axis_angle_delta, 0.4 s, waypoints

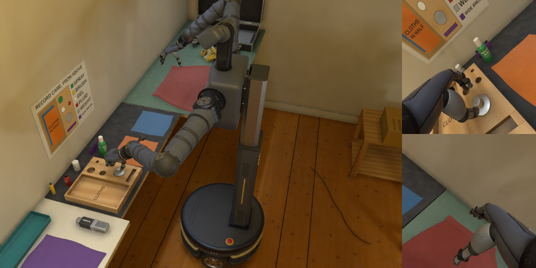R 440 -424 235, 0 0 -100, 100 0 0, 96, tips 15 -12 123, 21 106 124, 4 106 125, -13 107 122, -28 104 102. L 493 322 81, 15 -3 -99, -97 20 -15, 47, tips 15 -16 124, 24 -78 125, 6 -78 125, -10 -40 66, -21 -39 59. Base. Camera -189 1435 1343, 17 -74 -65, -97 -24 1

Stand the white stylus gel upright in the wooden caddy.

right position: 0.0 0.0 0.0
left position: 8.5 0.0 1.7; rotation: 0.04 -0.09 0.99 25.9; gripper: 4.8; thumb: -0.1 0.0 0.0; index: 0.0 0.0 0.0; middle: 0.0 0.0 0.0; ring: 0.0 0.0 0.0; little: 0.0 0.0 0.0
base: 0.0 0.0 0.0
